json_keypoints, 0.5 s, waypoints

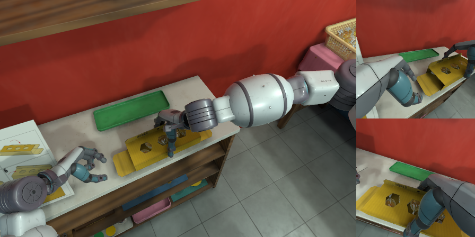R 795 62 68, -4 34 -94, 99 -12 -9, 100, tips 21 -14 151, 29 104 155, 6 107 155. L 791 302 82, -19 -54 -82, -96 29 4, 26, tips 21 -26 153, 22 -90 154, 9 -54 93. Base. Camera 397 222 782, 51 -29 -81, -51 -86 -1
{"right": {"points": [800.2, 22.0, 180.7, 735.9, 69.6, 73.1, 854.2, 55.2, 62.6], "thumb": [20.9, -14.5, 150.8], "index": [29.5, 104.2, 154.5], "middle": [5.9, 106.9, 154.8]}, "left": {"points": [814.4, 366.3, 180.4, 769.1, 308.3, 82.9, 813.1, 295.0, 81.2], "thumb": [21.3, -25.8, 153.1], "index": [22.3, -90.3, 154.5], "middle": [8.6, -54.3, 92.9]}, "base": [0.0, 0.0, 0.000]}

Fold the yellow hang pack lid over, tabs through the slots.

{"right": {"points": [799.9, 21.8, 180.7, 743.0, 68.5, 72.5, 846.6, 55.9, 63.3], "thumb": [19.8, 1.6, 153.9], "index": [29.2, 85.3, 152.6], "middle": [6.2, 96.6, 152.7]}, "left": {"points": [814.5, 366.9, 149.9, 769.2, 308.9, 52.3, 813.2, 295.6, 50.6], "thumb": [20.8, -25.6, 153.5], "index": [21.8, -89.7, 154.7], "middle": [8.8, -54.3, 93.3]}, "base": [0.1, 0.0, 0.000]}
